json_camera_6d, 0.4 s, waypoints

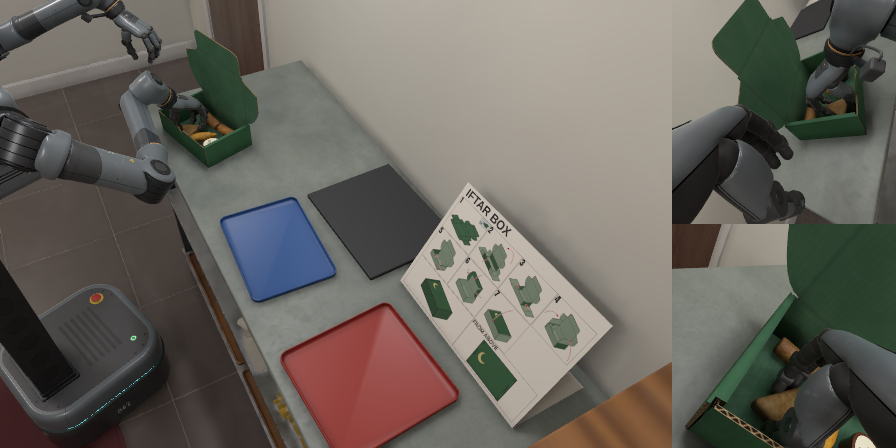R -456 -308 1804, 0 69 73, 73 -50 47, 39, tips 17 14 123, 25 59 125, 6 80 125, -14 63 121. L -595 -518 1787, 0 69 73, -98 -14 14, 36, tips 17 -21 123, 26 -73 125, 6 -73 124, -15 -73 121. Base. Camera 1128, 0 -69 -73
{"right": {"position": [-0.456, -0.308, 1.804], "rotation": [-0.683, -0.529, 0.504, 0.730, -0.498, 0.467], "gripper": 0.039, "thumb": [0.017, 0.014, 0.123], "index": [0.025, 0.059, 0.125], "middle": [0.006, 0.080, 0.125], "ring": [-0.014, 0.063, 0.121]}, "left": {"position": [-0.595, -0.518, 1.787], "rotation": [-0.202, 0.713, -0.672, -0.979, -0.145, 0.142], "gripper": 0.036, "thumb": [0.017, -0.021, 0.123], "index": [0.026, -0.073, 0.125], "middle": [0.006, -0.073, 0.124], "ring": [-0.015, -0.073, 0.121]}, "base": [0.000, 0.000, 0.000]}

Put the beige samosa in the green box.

{"right": {"position": [-0.456, -0.308, 1.804], "rotation": [-0.683, -0.529, 0.504, 0.731, -0.497, 0.468], "gripper": 0.024, "thumb": [0.017, 0.017, 0.123], "index": [0.025, 0.058, 0.125], "middle": [0.006, 0.081, 0.124], "ring": [-0.014, 0.063, 0.120]}, "left": {"position": [-0.587, -0.519, 1.784], "rotation": [-0.291, 0.716, -0.635, -0.957, -0.214, 0.197], "gripper": 0.044, "thumb": [0.017, -0.015, 0.123], "index": [0.026, -0.078, 0.125], "middle": [0.006, -0.079, 0.124], "ring": [-0.015, -0.079, 0.121]}, "base": [0.000, 0.000, 0.000]}
